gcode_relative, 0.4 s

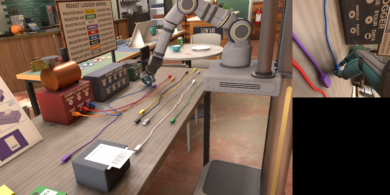R 539 -3 13, -2 -57 -82, 100 -3 0, 5, tips 13 26 105, 13 50 106, 5 37 62. Base. Camera -43 1157 448, 43 -82 -37, -90 -43 -8

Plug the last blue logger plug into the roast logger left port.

G91 G1 X0.9 Y1.7 Z45.2 A-0.2 B-0.5 C0.5 S0.0
M100 (thumb) 0.4 13.8 -4.7
M100 (index) 2.1 -12.4 -5.8
M100 (middle) 0.0 0.0 -3.1
